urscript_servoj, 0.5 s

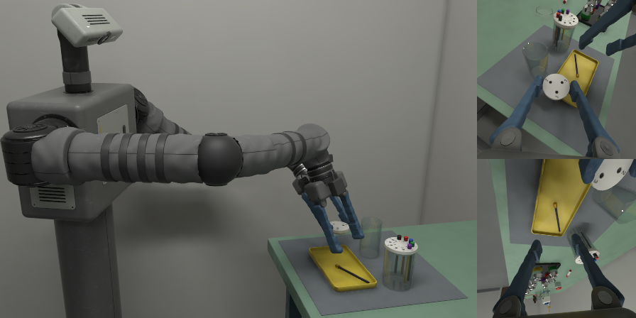R joints 92 5 -99 69 -142 100 -100, 678 -3 959, 40 -19 -90, 65 74 13, 67. L joints 38 36 -33 98 -138 72 -34, 663 147 932, 53 -56 -63, -72 -69 0, 58. Camera 578 -1067 1489, -15 94 -30, 99 15 0
servoj([1.6092, 0.0793, -1.7318, 1.2072, -2.4708, 1.7411, -1.7481]) # right
rq_move(117) # right
servoj([0.6672, 0.6241, -0.5734, 1.7049, -2.4096, 1.2560, -0.5931]) # left
rq_move(135) # left

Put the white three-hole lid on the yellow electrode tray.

servoj([1.6798, 0.3318, -1.7158, 1.4487, -2.5282, 1.6035, -1.6286]) # right
rq_move(76) # right
servoj([0.5708, 0.5279, -0.6301, 1.7505, -2.6645, 1.1946, -0.3701]) # left
rq_move(104) # left
